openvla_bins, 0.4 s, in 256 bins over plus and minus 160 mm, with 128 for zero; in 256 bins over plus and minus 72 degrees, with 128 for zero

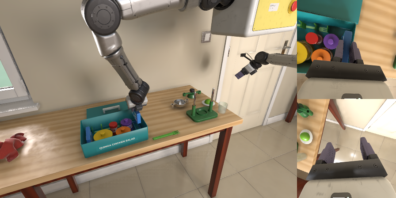R 658 -174 1142, -41 49 77, 71 -35 60, 70. L -72 42 842, -19 44 88, 93 -21 30, 20. Base. Camera 568, -5 -88 -46

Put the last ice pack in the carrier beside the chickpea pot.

128 128 128 128 128 128 190 129 162 144 128 128 128 43 128 128 128
